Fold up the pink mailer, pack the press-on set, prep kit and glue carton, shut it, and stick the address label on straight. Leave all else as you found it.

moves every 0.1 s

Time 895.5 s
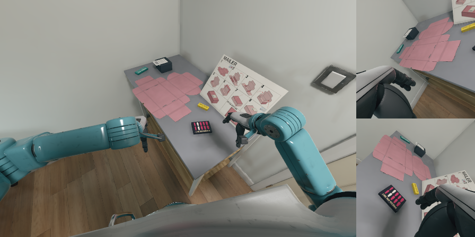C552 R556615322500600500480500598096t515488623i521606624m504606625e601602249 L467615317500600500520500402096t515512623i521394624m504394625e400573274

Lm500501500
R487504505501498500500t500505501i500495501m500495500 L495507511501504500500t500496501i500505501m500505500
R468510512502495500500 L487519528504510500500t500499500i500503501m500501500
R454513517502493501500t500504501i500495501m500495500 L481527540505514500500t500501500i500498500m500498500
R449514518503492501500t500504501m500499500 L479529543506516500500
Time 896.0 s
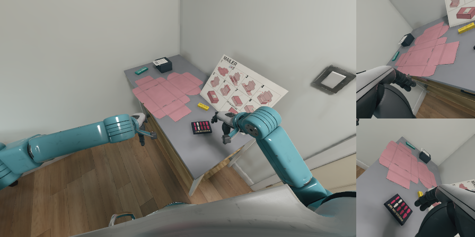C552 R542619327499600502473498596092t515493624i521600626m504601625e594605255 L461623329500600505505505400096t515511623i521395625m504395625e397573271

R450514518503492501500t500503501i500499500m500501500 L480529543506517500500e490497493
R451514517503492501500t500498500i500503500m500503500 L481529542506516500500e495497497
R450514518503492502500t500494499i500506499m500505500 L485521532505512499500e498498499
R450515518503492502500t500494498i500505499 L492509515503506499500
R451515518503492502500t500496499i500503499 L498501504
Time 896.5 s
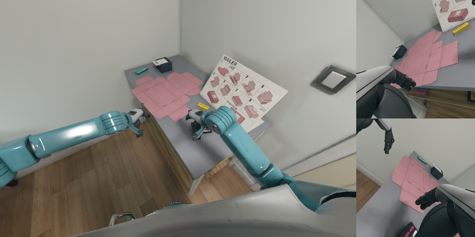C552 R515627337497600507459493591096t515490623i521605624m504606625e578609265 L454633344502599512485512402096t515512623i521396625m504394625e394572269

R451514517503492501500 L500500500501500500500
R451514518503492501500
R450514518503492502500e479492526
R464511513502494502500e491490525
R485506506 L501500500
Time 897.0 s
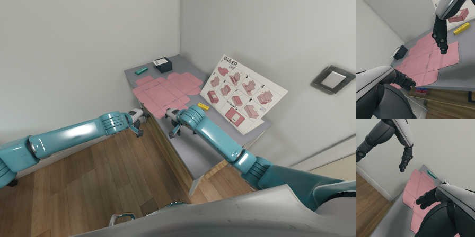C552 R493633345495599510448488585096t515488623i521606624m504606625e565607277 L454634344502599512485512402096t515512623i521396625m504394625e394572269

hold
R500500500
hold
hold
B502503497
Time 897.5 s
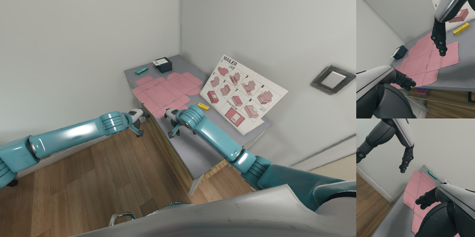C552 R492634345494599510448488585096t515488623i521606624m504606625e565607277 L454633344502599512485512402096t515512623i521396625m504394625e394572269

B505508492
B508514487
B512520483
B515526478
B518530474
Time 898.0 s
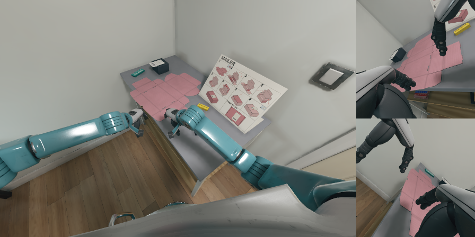C552 R492634345494599510448488585096t515488623i521606624m504606625e566607277 L454633344502599512485512402096t515512623i521396625m504394625e395572267

B522534469
B525539465
R500500501 B527543461
B529546458
B531550455
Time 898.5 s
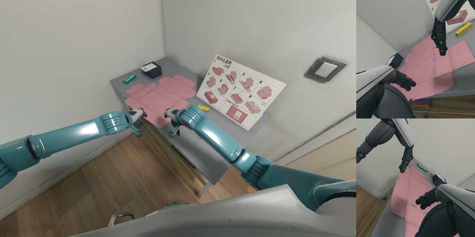C552 R493633345494599510448488585096t515488623i521606624m504606625e567607278 L454633344502599512485513402096t515512623i521396625m504394625e396572266

B534553453
B536555450
B537557448
B538558447
B538559446
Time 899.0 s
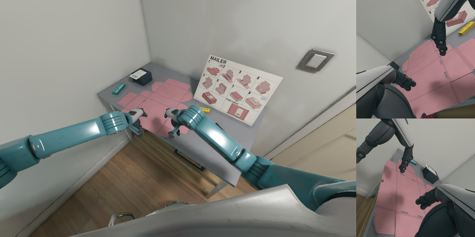C552 R493633345494599510448488585096t515488623i521606624m504606625e567607278 L454633344502599512485512402096t515512623i521396625m504394625e397572266

B539560445
B539560445
B539560446
B538559447
B537557448
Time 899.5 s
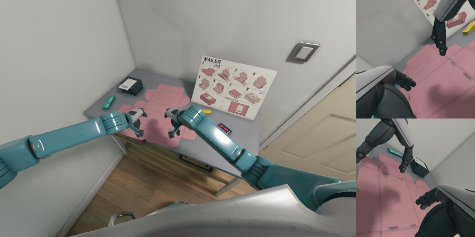C552 R493633345494599510448488585096t515488623i521606624m504606625e568607277 L454634344502599512485512402096t515512623i521396625m504394625e397572266

B536555449
B535553451
B532551454
B530548457
B528544460
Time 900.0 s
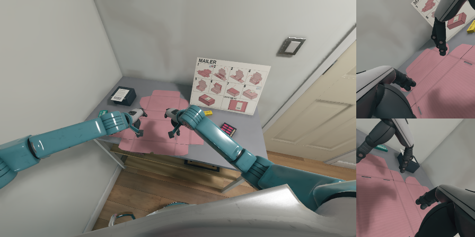C552 R493633345494599510448488585096t515488623i521606624m504606625e567607277 L454633344502599512485512402096t515512623i521396625m504394625e397572267

B525540464
B522536468
B519531472
B516526476
B513521481
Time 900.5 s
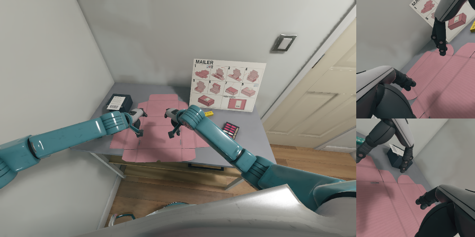C552 R493633345494599510448488585096t515488623i521606624m504606625e566607277 L454634344502599512485512402096t515512623i521396625m504394625e395572268

B510516486
B506511491
hold
hold
hold
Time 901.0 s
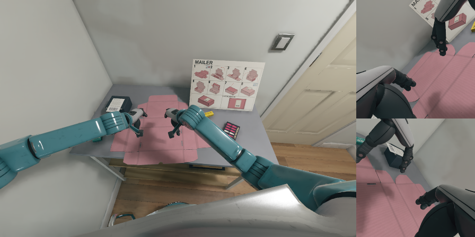C552 R493633345494599510448488585096t515488623i521606624m504606625e565607277 L454633344502599512485513402096t515512623i521396625m504394625e394572269

hold
hold
hold
hold
hold
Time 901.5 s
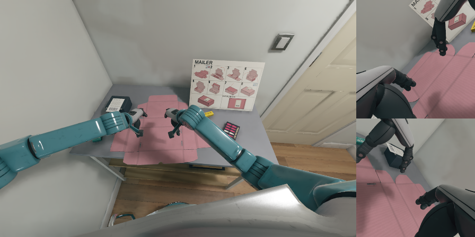C552 R493633345494599510448488585096t515488623i521606624m504606625e565607277 L454633344502599512485512402096t515512623i521396625m504394625e394572269

R500504500e498504498 L500504500e501513495
R500511500e495513496 L500511500e504533489
R500520500e494522495 L500520500e507548486
R500526500e494526494 L500526500e509552486
R500527500e494526494 L500527500500500500500e510549487
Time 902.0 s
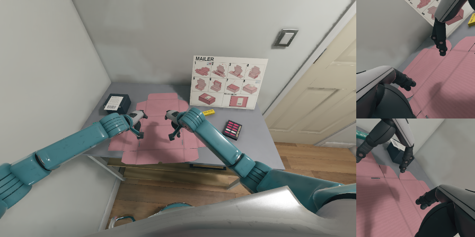C552 R493636343494599510448488585096t515488623i521606624m504606625e563607273 L455636342502599512485512402096t515512623i521396625m504394625e397582262

R500522500500500500500e495524496 L500522500e508542490
R500519500e496524498 L499519500e508539492
R500516500e495524499 L500516500e509539492
R500510500e495520499 L501510500e510535493
R500502500e496510499 Le509521494
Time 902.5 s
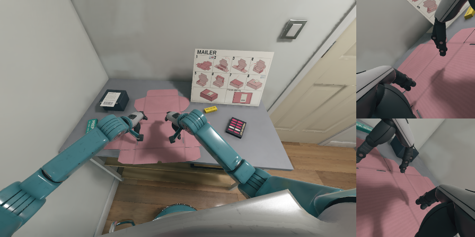C552 R494633340494599510448488585096t515488623i521606624m504606625e561610269 L455633339502599512485512402096t515512623i521396625m504394625e403592254

L500499500
hold
hold
hold
hold
Lt500503499i500494498m500498499
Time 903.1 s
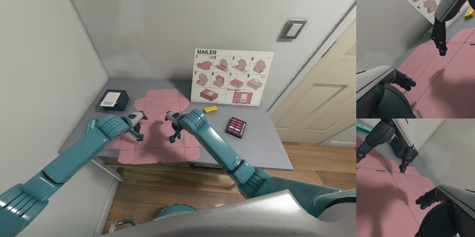C552 R494633340494599510448488585096t515488623i521606624m504606625e561610269 L455633339502599512485512402096t515512623i521396625m504394625e404594254

Lt499511495i500486493m500492496
Lt498518490i500480488m500487492
Lt501519486i500481486m500485489
Lt502514489i500485488m500485488
Lt500507493i500491491m500488491
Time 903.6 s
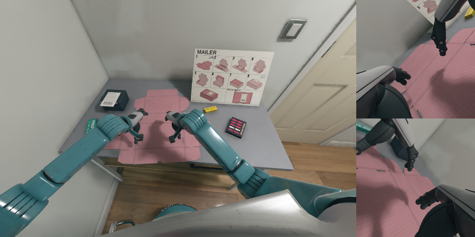C552 R494633340494599510448488585096t515488623i521606624m504606625e561610269 L455633339502599512485512402096t516534610i521374612m504376613e404594254

Li500496495
hold
Lt500500499
Rt500497499i500504498m500502499
Rt499489495i500512494m500509496
Rt499482489i500520487m500513491
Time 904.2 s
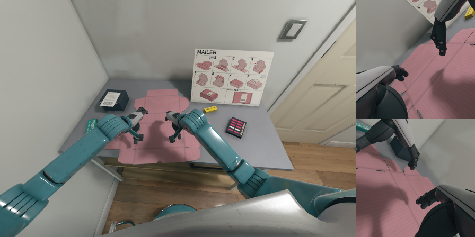C552 R494633340494599510448488585096t515484622i521608623m504609624e561610269 L455633339502599512485512402096t515536606i521370607m504369609e404594254

Rt503481486i500521485m500519486
Rt503486489i500514489m500513490
Rt500493493i500507493m500510492
Rt497497497m500505496
hold
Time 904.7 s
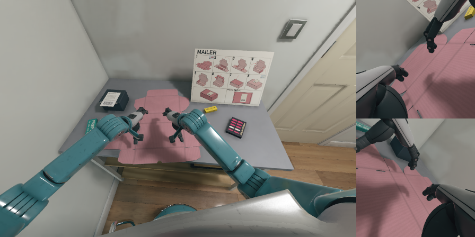C552 R494633340494599510448488585096t515464607i521630608m504629609e561610269 L455633339502599512485512402096t515536606i521370607m504369609e404594254

R500502500t500500499 L500502501
R500514503e508499504 L501514504
R500526505501501500500e515496508 L501525507500501501500
R501526505e515496509 L501526506
R501519502e509498504 L501519503
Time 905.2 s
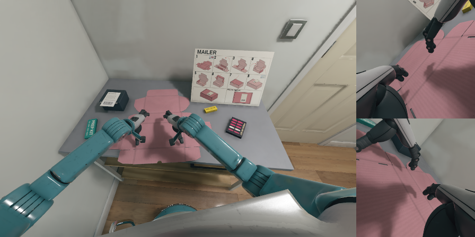C552 R494640341494599511449488585096t516464606i521630607m504630608e565609271 L455640341502599512484512402096t515536606i521370607m504369609e406596254

R500513500 L500514500
R500510499 L500510500
R500507499 L500506500
hold
R500503500t500500501
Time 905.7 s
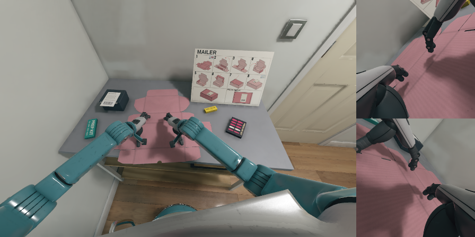C552 R494645342494599511449488585096t515463605i521630607m504630608e566609271 L456645342501599512484512402096t515537606i521370607m504369609e407597254

hold
hold
R504503500t500501501 L504504494
R508504502 L509505488t501500501
R512505503 L513505484
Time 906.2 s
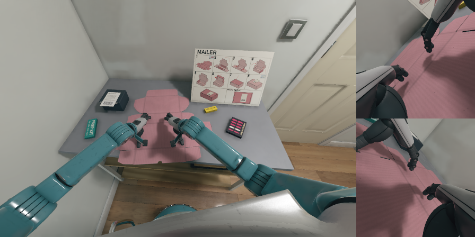C552 R495645342494599510449489585096t517463606i521630607m504630608e567609272 L457646340501599511484511402096t513537606i521370607m504369609e408598253

R512504503 L513505485
Rt497501502 L508505490
R504504502 Lt504499501
R502504501t496502502 L501505498
Rt495502501 Lt505499500
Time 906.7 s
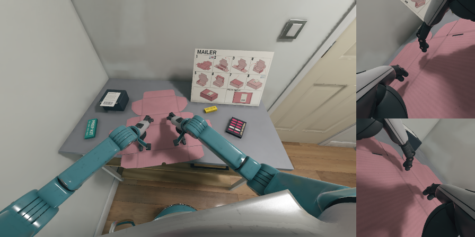C552 R498645343494599509449489586096t518463606i521630607m504630608e569608272 L461646336501599511484511402096t512536606i521370607m504369609e409599251

Lt506500500
R503504502t495502501 L502504497t507499501
R505503504t496502502 L504504494
R505503504 L506504493
R504503503 Lt505498502
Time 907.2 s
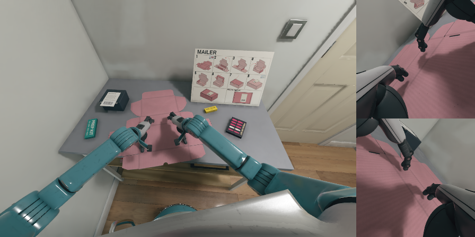C552 R499645344495599509450489586096t515463606i521630607m504630608e569608272 L462646335501599511484511402096t515537605i521370607m504369609e409600250

hold
hold
R501504501t498502502 Lt502498502
R501502501 L500502499
R501494501 L500494499
R501484500 L500484500t501498502
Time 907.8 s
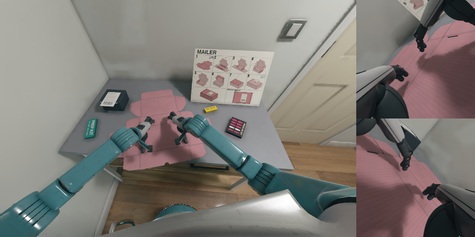C552 R499644344495599510449489585096t513464607i521630607m504630608e569608272 L462645334501599511484511402096t518536606i521370607m504369609e409600250

R500477500501500501500t500501501 L500477500t499499501
R499476499t502499499 L500476500t497500499
R499485500t503499499 L499485500t497501499
R500494500t502499499
hold
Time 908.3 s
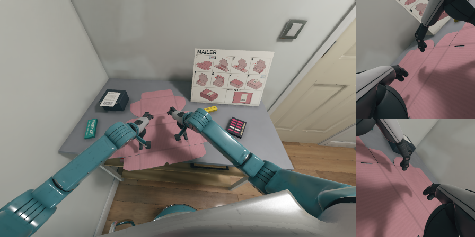C552 R499636344494599511449488585096t515464607i521630607m504630608e570607274 L462636334501599512484512402096t515536606i521370607m504369609e408598251

hold
L501500500
hold
hold
L501500501
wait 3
Li500501502
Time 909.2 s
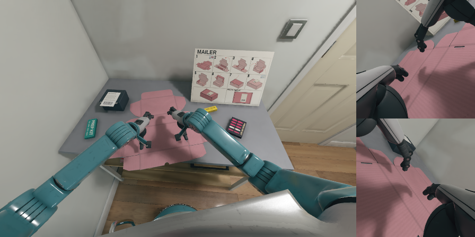C552 R499636344494599511449488585096t515464606i521630607m504630608e570607274 L463636334501599512484512402096t515536606i521370607m504369609e408599251

Lt500496505i500506507m500504503
Lt501488511i500513512m500511509
Lt500481514i500519514m500515512
Lt501482511i500519510m500515511
Lt501487506i500512506m500514508
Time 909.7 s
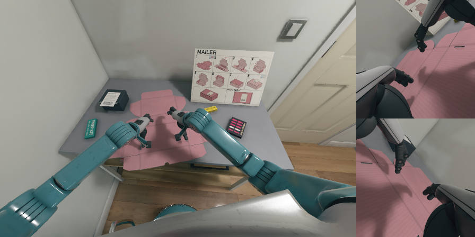C552 R499636344494599511449488585096t515464606i521630607m504630608e570607274 L463636334501599512484512402096t515519621i521389622m504384621e408599251

Lt500494503m500510505
hold
hold
Ri500499501
Rt500504505i500494506m500497503
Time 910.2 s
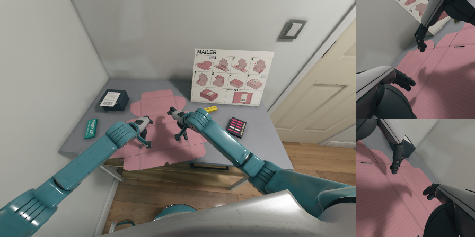C552 R499636344494599511449488585096t515464607i521629608m504630608e570607274 L463636334501599512484512402096t515512623i521394624m504394625e408599251

Rt503511510i500487511m500489509
Rt499520514i500481514m500486512
Rt501519511i500482511m500485511
Rt502513506m500486508
Rt501506503m500490505
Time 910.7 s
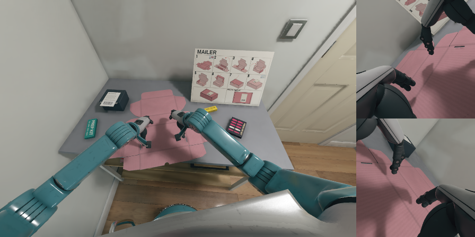C552 R499636344494599511449488585096t517487622i521607624m504610624e570607274 L463636334501599512484512402096t515512623i521394624m504394625e408599251

Rt499502501i500498501
Rt499500500
Rt499500500
hold
hold
R502499503501499501500t500504501i500499500m500499500 L497499501501501499500t500496501i500503501
